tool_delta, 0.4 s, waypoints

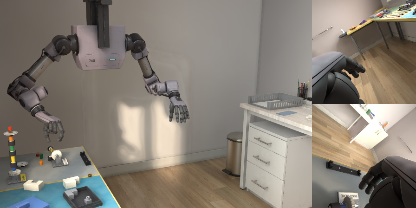R -473 518 1526, 10 97 -23, 97 -15 -21, 40, tips 15 17 125, 23 72 125, 5 72 125, -11 40 66, -27 37 59. L 105 518 1853, -7 96 -26, -38 22 90, 96, tips 15 12 123, 26 -105 124, 5 -106 125, -16 -106 122, -40 -102 103. Base. Camera 1379, 0 22 97, 100 0 0

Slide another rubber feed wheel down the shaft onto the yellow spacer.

R534476510501506459486t499509500i500493500m500493500r500500501l500500500 L500500500 B500500500
